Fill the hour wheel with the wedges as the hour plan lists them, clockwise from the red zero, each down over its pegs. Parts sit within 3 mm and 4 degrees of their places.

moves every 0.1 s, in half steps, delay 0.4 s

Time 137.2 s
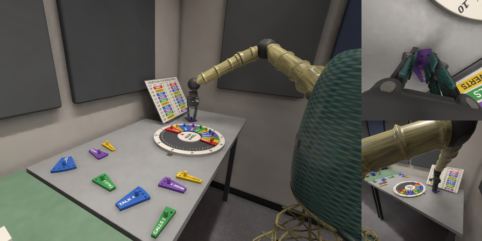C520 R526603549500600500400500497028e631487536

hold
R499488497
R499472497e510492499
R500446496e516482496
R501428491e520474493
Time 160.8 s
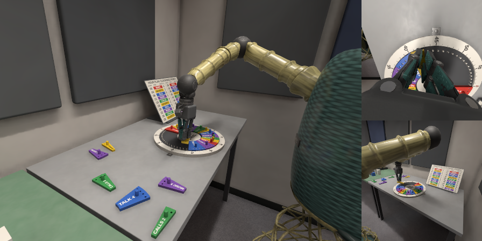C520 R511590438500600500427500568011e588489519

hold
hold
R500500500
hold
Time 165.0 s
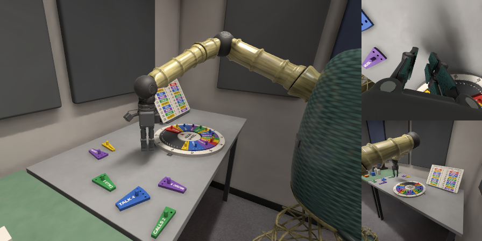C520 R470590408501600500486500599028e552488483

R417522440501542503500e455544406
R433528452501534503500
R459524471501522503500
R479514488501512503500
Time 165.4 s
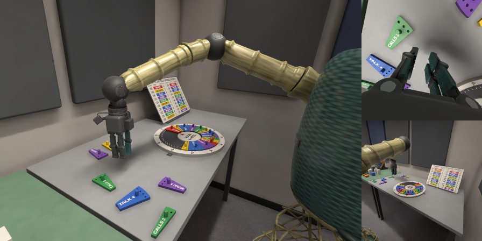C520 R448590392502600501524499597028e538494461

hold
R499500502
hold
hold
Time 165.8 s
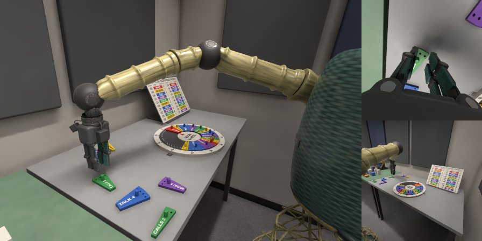C520 R434595381501600501548499588028e530503443

R505506496499498502500
R510514492
R511522493
R509526493498498499500
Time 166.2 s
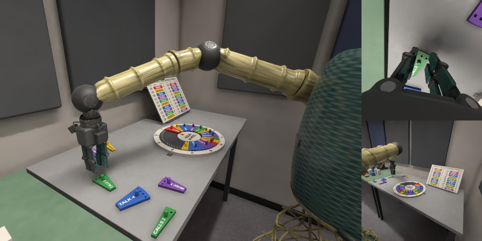C520 R433596381501600501550499587028e530503442

R505526496
R501520498
R500510500
hold
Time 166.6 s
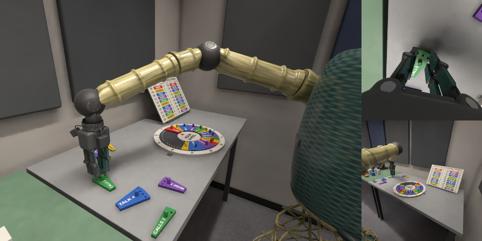C520 R435599380500600500549500587028e530503443

R502500501
R502500501502500501472
hold
hold
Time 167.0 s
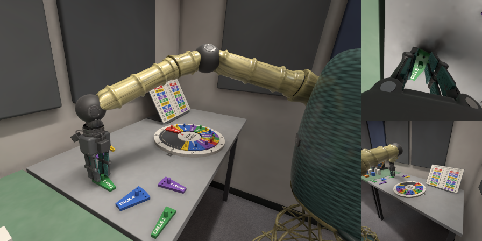C520 R435603379500600499548500588028e529505443

hold
hold
hold
R501488498e501500505
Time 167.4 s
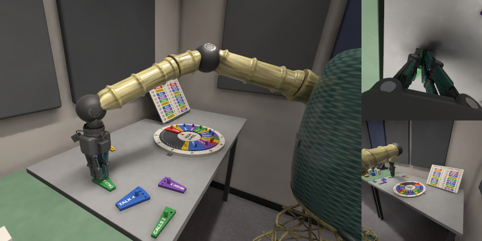C520 R435603379500600500548500588011e529505443

R500472500
R502448504498498499500
R507430504498494499500
R522438518500484500500e520460533
R541464533500470500500e526470559
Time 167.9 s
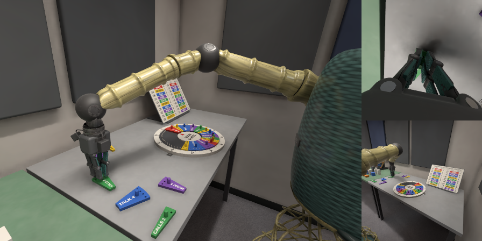C520 R435601379500600500548500588011e529505443

R560484556500454500500e534474585
R577496571500442500500
R587498577498436499500
R591500579498432499500e556488610
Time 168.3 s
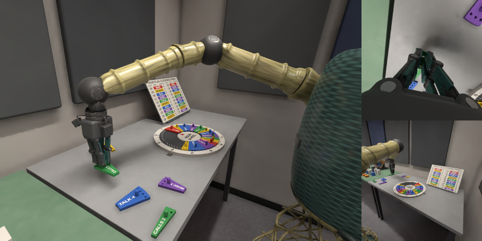C520 R437590381500600500543500590011e532497447

R590502580501432498500e558496606
R590500580501432498500e563498602
R591498579501430498500e568500601
R591500579501432498500e570504594
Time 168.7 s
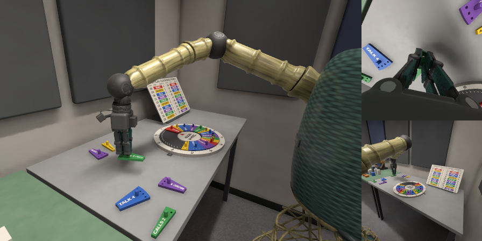C520 R453588395499600499503501600011e542491467

R590502580501432498500e577506594
R590502580500432500500e582510590
R589502578500434500500e585512585
R585502573501438498500e581514575
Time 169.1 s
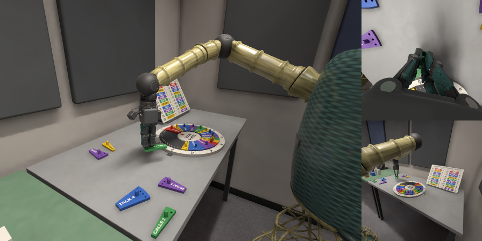C520 R475588415499600500447500585011e556490490

R568508561501448498500e567518560
R550514545501460498500
R530528524501476498500
R513536510
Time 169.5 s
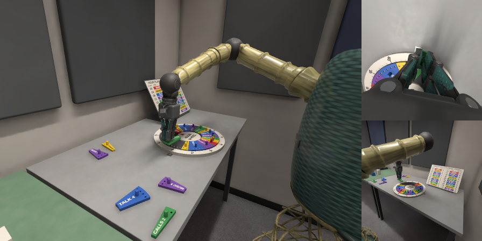C520 R494588432498600499413499549011e574492510

R502530501501498498500
R500518500
hold
hold
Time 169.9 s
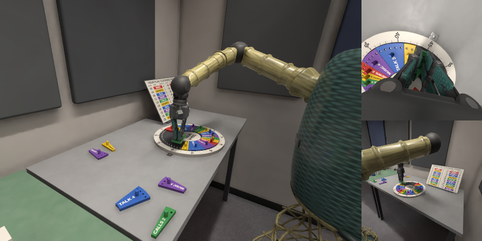C520 R503591440499600499404500526011e585495520

hold
hold
R498500499
R497504498
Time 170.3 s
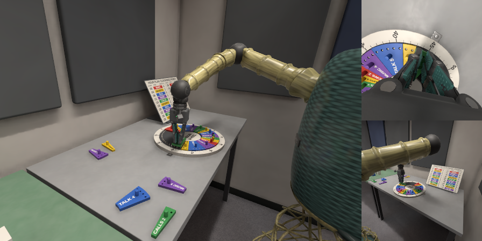C520 R504596441500600499403500525011e584497520

R497506498
R498508499
R501508498
R501510498
R501510498
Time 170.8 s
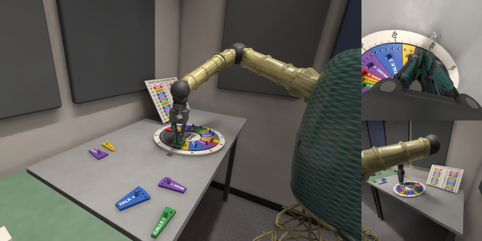C520 R503597440500600499403500525011e584497520

R502510497
R501508498500502500500
R499506497
hold
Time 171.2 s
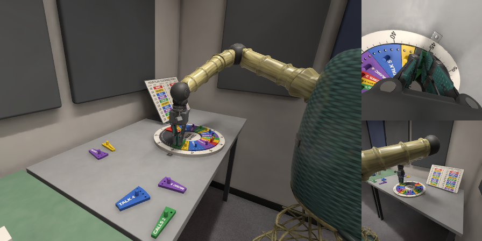C520 R503598440500600500403500526011e583497520

hold
R500500500500500500500
hold
hold
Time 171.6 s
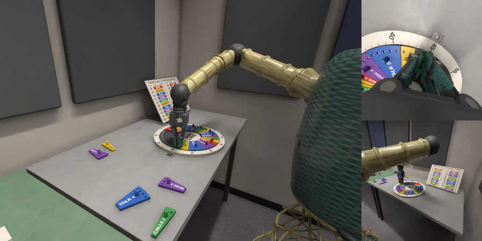C520 R503600440500600500404500526011e582498519

hold
R500500500500500500510
R498500499500500500508
hold
R501500498
hold
R500494500
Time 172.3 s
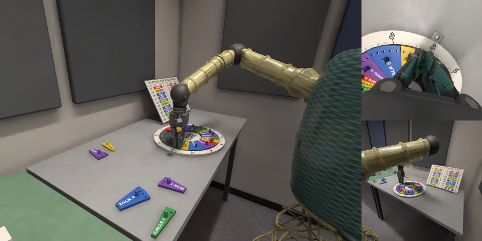C520 R503600440500600500404500526019e582498519

R500486500
R498468499499498502500
R493452496499498502509e512484503
R475456492500496500500
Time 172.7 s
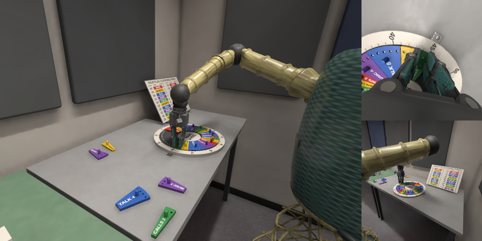C520 R503600440500600500404500526019e582498519

R451474485501492498500
R417488475500486500500
R395496466500480500500e425518449
R382500463500478500500e417528440
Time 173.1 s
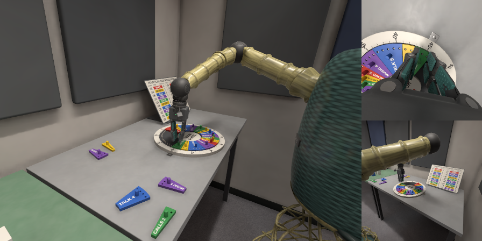C520 R502592440499600499403499525027e584495520

R376502462499476502500e417528432
R375500464501476503500e418530426
R376498462501478503500e419530420
R376500462501478503500e421534414
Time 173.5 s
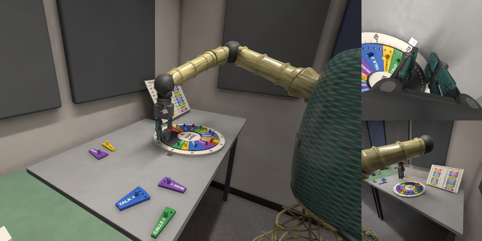C520 R483590434500600499401501513028e573496511

R373502463501476503500e425540410
R375506464501476503500e428546402
R378510463501478503500e431548392
R392518467501480503500e441552396
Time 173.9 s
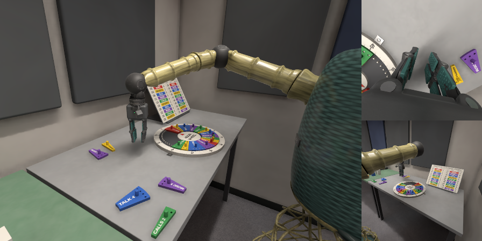C520 R456589426501600499400501496028e554502495

R410526472501482503500e452554404
R440524483501488505500
R470516492
R489506498501498503500
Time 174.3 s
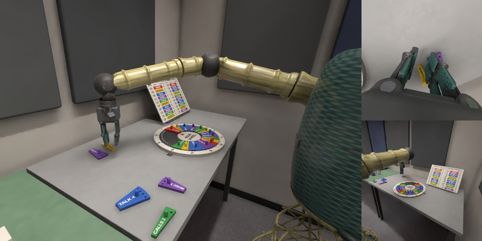C520 R429591418501600499402501478028e538512473

hold
hold
R500500500
hold
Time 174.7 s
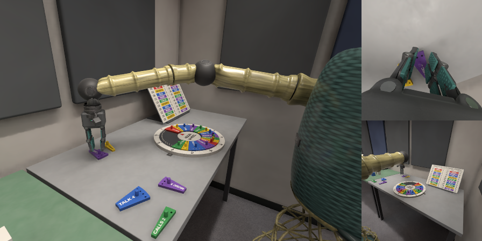C520 R418595414500600499404500471028e530521457

R498504508
R495512516502500501500
R494522518
R496530514502498501500
R498530508
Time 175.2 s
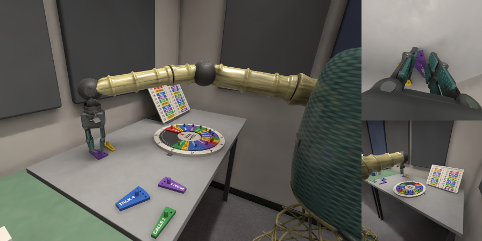C520 R418595414500600499404500471028e530521457

R499522502
R500510500
hold
R500500500500500500472
